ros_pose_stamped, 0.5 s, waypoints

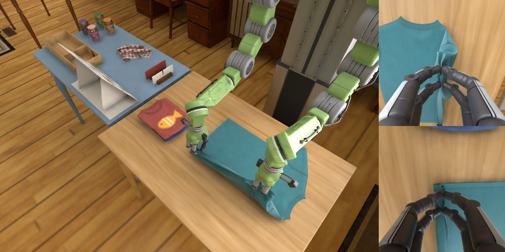R 495 -150 53, 0 0 -100, -100 0 0, 0, tips 18 -6 147, 18 9 147, -18 7 147, -18 -8 148. L 487 176 128, 1 0 -100, 100 4 1, 0, tips 18 6 147, 18 -8 147, -18 -8 147, -18 8 147. Base. Camera 934 279 972, -43 -46 -78, -70 71 -4
right_pose: {position: {x: 0.4946, y: -0.1503, z: 0.0534}, orientation: {x: -0.708, y: 0.707, z: -0.001, w: 0.000}}
right_gripper: {position: 0.0000}
right_thumb: {thumb_x: 0.0184, thumb_y: -0.0057, thumb_z: 0.1475}
right_index: {index_x: 0.0184, index_y: 0.0091, index_z: 0.1471}
right_middle: {middle_x: -0.0184, middle_y: 0.0067, middle_z: 0.1474}
right_ring: {ring_x: -0.0184, ring_y: -0.0078, ring_z: 0.1476}
left_pose: {position: {x: 0.4866, y: 0.1759, z: 0.1275}, orientation: {x: 0.693, y: 0.721, z: 0.002, w: 0.002}}
left_gripper: {position: 0.0000}
left_thumb: {thumb_x: 0.0178, thumb_y: 0.0062, thumb_z: 0.1468}
left_index: {index_x: 0.0184, index_y: -0.0082, index_z: 0.1468}
left_middle: {middle_x: -0.0184, middle_y: -0.0075, middle_z: 0.1471}
left_ring: {ring_x: -0.0184, ring_y: 0.0080, ring_z: 0.1470}
base: {forward: 0.0000, left: 0.0000, turn_left: 0.000}

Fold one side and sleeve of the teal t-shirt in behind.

right_pose: {position: {x: 0.4823, y: -0.1506, z: 0.0499}, orientation: {x: -0.708, y: 0.707, z: -0.002, w: 0.002}}
right_thumb: {thumb_x: 0.0184, thumb_y: 0.0245, thumb_z: 0.1277}
right_index: {index_x: 0.0184, index_y: -0.0314, index_z: 0.1186}
right_middle: {middle_x: -0.0184, middle_y: -0.0338, middle_z: 0.1180}
right_ring: {ring_x: -0.0184, ring_y: 0.0323, ring_z: 0.1174}
left_pose: {position: {x: 0.4464, y: 0.1761, z: 0.1139}, orientation: {x: 0.630, y: 0.777, z: 0.000, w: -0.002}}
left_thumb: {thumb_x: 0.0182, thumb_y: -0.0227, thumb_z: 0.1282}
left_index: {index_x: 0.0184, index_y: 0.0311, index_z: 0.1192}
left_middle: {middle_x: -0.0184, middle_y: 0.0318, middle_z: 0.1187}
left_ring: {ring_x: -0.0184, ring_y: -0.0316, ring_z: 0.1185}
base: {forward: 0.0002, left: -0.0001, turn_left: 0.000}
